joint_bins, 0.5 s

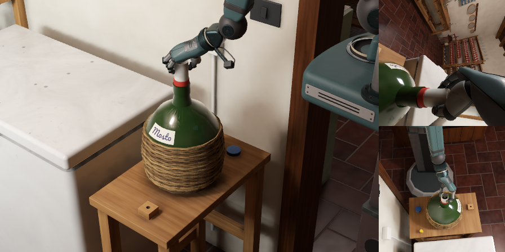R joints -20 41 126 -38 -45, 563 167 1090, 49 -28 -83, 58 81 7, 33, tips 10 21 124, 21 69 125, 3 69 125. Torso joints 884. Camera -584 1272 1958, 59 -58 -56, -71 -70 -2

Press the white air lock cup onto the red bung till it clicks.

128 122 131 131 128 50 124 115 133 128 137 132 128 132 129 128
